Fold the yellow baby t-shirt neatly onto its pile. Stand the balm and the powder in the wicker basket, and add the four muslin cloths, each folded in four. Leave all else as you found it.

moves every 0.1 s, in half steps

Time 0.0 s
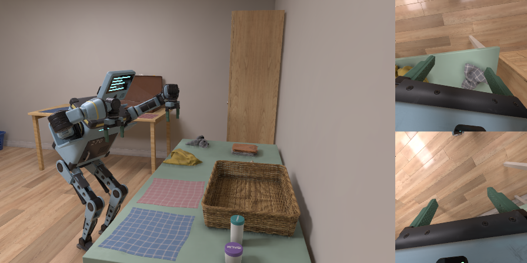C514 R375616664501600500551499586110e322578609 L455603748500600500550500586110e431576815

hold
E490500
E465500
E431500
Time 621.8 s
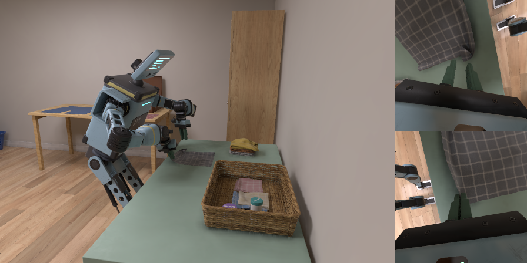C514 R463643658528586542596479480002e408589569 L479627704514599494433514573023e484591780

L503492504501538496500
L501492506501538496500
L501494506502538498500
L503494505502538498503
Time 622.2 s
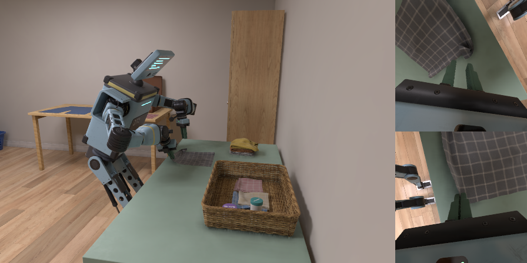C514 R463643658528586542596479480002e408589569 L479625705514599491457515589023e484588783

L503494505502538498500
L501494506502538498504
L501494506501538496500
L501494506501538496500
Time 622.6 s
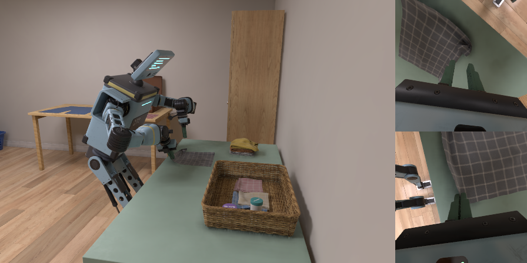C514 R463643658528586542596479480002e408589569 L480624706514598488485514598027e484587786

L502494508502536498500
L503494505502536498500
L503496505502538498500
L502496508504538497503e499486515
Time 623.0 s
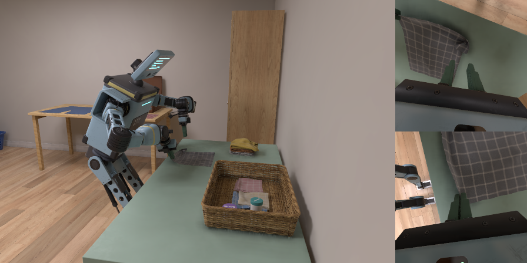C514 R463643658528586542596479480002e408589569 L480623708511598486513513598027e483585789

L502496508501538496500e499486515
L504496507501538496503
L502498510502538498500
L502494508502538498500
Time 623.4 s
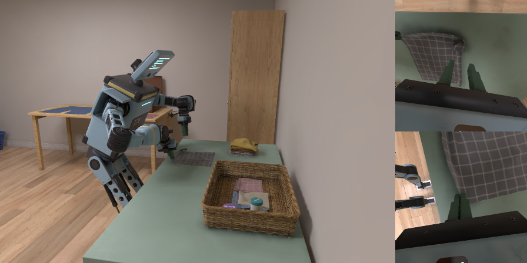C514 R463643658528586542596479480002e408589569 L481622709509598484540511591031e483583793

L502496508502538498500
L504498507501538496500
L504498509501538496503
L502498510504538497500
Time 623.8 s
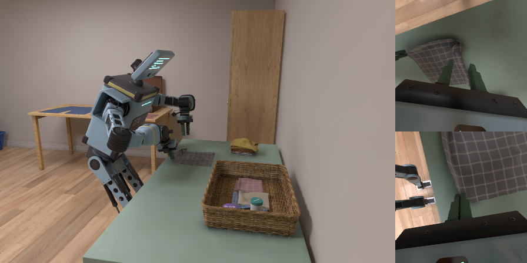C514 R463643658528586542596479480002e408589569 L481621711507598483565509576034e482582796

L502498510504538497500
L502498510502538498500
L504498509502538498500
L504498509501538496500
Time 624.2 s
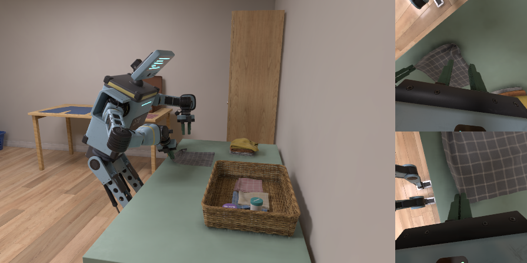C514 R463643658528586542596479480002e408589569 L482621713504598483584506554034e481581798

L502498510501538496503
L502498512502538498500e496488511
L504498511502536498500
L504498511502538498500
